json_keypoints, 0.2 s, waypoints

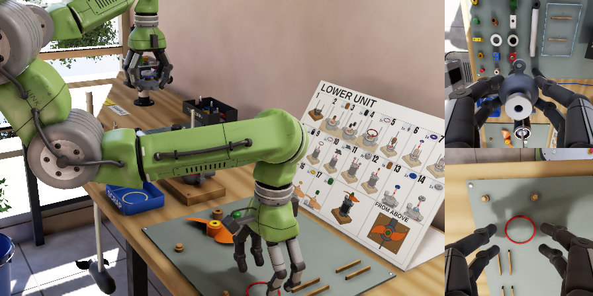R 473 -385 43, 0 1 -100, 0 100 1, 63, tips 19 -39 146, 18 39 147, -18 39 147, -18 -39 147. L 550 237 221, 0 1 -100, 100 1 0, 42, tips 18 29 146, 18 -29 147, -18 -30 147, -18 30 146. Base. Camera 20 -906 555, 52 77 -38, 84 -55 4
{"right": {"points": [473.1, -385.7, 163.3, 472.8, -426.0, 43.0, 473.1, -343.4, 43.7], "thumb": [18.7, -39.3, 146.2], "index": [18.4, 39.3, 146.7], "middle": [-18.4, 39.2, 146.8], "ring": [-18.4, -39.1, 146.6]}, "left": {"points": [549.4, 236.4, 341.3, 581.0, 237.5, 221.5, 518.6, 236.9, 221.2], "thumb": [18.5, 29.0, 146.3], "index": [18.4, -29.4, 146.7], "middle": [-18.4, -30.4, 146.6], "ring": [-18.4, 30.0, 146.5]}, "base": [0.0, 0.0, 0.000]}

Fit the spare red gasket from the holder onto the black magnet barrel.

{"right": {"points": [471.7, -383.7, 162.2, 471.7, -424.9, 42.1, 472.1, -341.9, 42.3], "thumb": [18.7, -39.5, 146.3], "index": [18.4, 39.6, 146.7], "middle": [-18.4, 39.5, 146.8], "ring": [-18.4, -39.5, 146.6]}, "left": {"points": [549.0, 237.2, 341.8, 573.3, 238.1, 221.9, 525.7, 237.7, 221.7], "thumb": [18.6, 20.5, 144.5], "index": [19.4, -16.4, 143.7], "middle": [-17.4, -16.4, 143.6], "ring": [-17.4, 17.0, 143.5]}, "base": [0.0, -0.2, 0.000]}
